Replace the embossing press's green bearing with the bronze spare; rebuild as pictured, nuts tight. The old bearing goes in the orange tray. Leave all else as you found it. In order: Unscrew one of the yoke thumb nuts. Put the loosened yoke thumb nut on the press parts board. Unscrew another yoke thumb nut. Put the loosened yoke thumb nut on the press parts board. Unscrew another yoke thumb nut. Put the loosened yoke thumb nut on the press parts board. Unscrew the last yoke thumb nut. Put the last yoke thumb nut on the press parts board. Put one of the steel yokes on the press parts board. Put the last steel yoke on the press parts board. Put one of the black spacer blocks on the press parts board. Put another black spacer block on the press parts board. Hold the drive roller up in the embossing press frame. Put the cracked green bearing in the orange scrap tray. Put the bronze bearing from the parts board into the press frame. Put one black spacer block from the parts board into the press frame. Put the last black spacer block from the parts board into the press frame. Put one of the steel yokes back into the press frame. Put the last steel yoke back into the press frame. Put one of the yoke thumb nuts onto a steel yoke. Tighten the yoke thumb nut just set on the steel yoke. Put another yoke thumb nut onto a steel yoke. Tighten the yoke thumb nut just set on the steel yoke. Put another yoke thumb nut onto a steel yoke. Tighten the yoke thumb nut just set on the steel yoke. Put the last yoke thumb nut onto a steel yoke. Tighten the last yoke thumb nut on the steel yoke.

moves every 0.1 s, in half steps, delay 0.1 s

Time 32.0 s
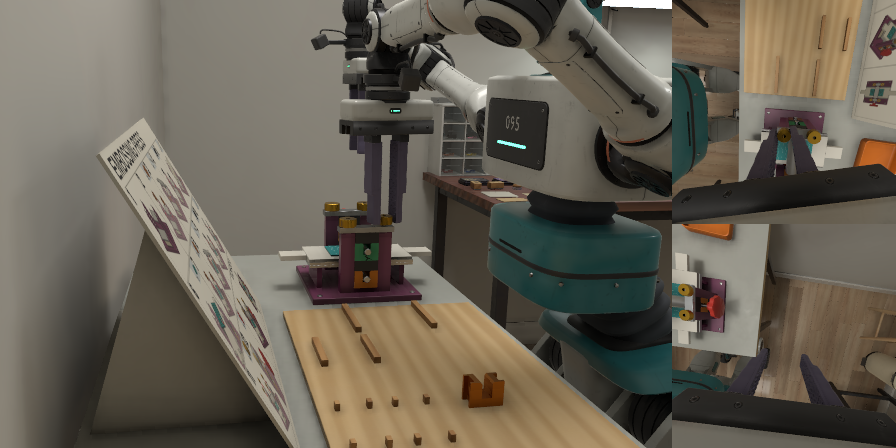C512 R512534584500600500480500598060e551492643 L519550495501600500414501449023e545477425

L499500504499380502500
L499500504499380502500
L499500504499382502500e524460523
L497500503499382502500
L497500503499382502500
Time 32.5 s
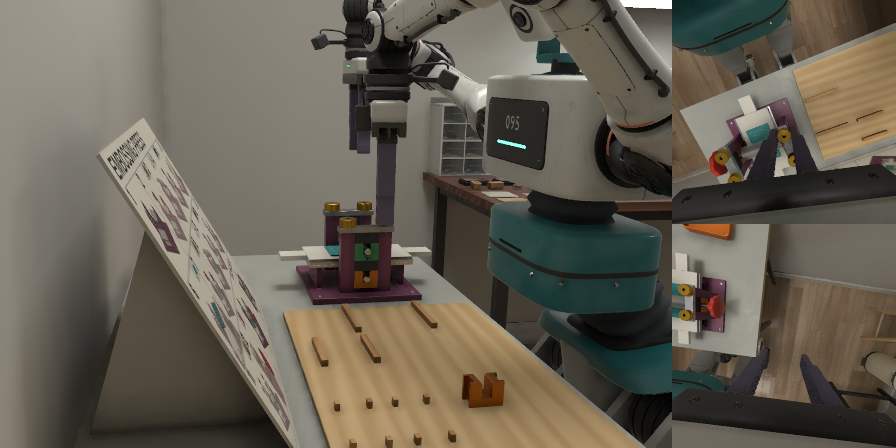C512 R512534584500600500480500598060e551492643 L519550495501600500509500400023e551467429

L497500501499382502500e529460533
L497500501497380501500
L497500501498380499500
L497500501498390499510
L497500501498432499507
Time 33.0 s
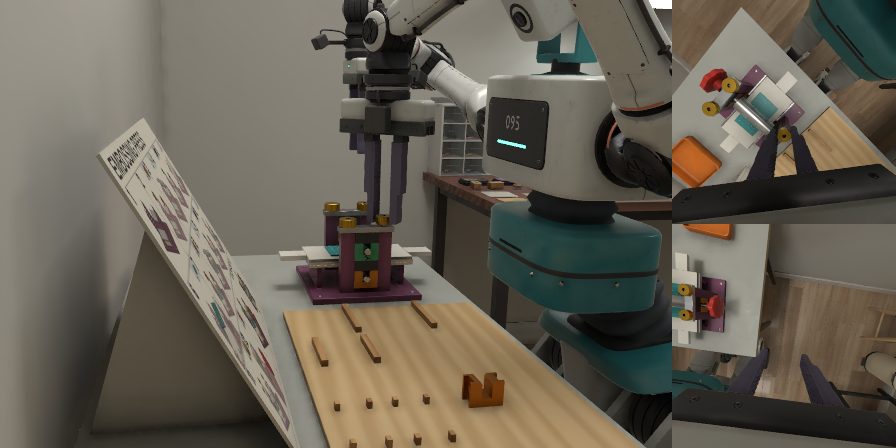C512 R512534584500600500480500598060e551492643 L519550495501600500594500465023e559457437

hold
hold
L500500500500500500500
hold
L501500498
hold
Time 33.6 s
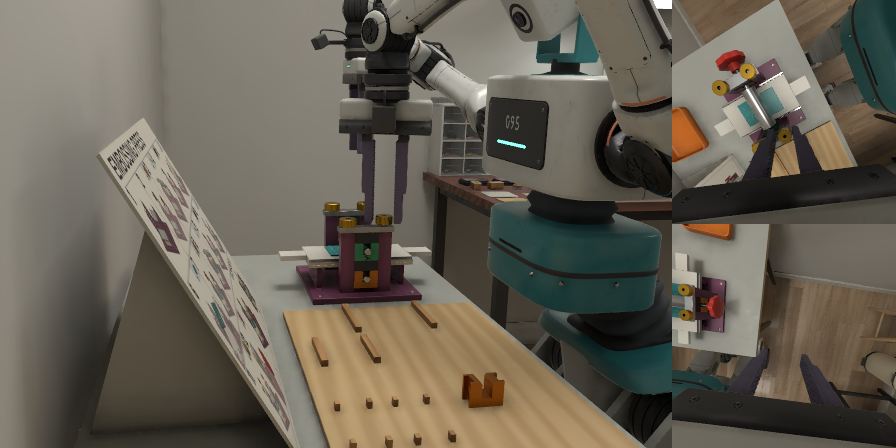C512 R512534584500600500480500598060e551492643 L519550496501600500599499485030e561455440

hold
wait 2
L500500500500548500500
L500500500500598500500
L500502500500612500500e474532470
L500500500500612500500
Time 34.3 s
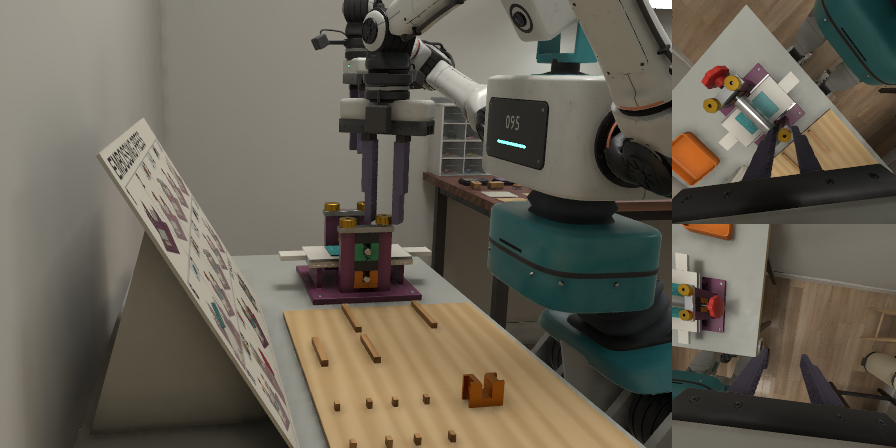C512 R512534584500600500480500598060e551492643 L519550496501600500587499450030e558458436

L500500500500614500500
L500500500502612501500
L500500500502612501500e477532480
L500500500500612500500
L500502500500612500500
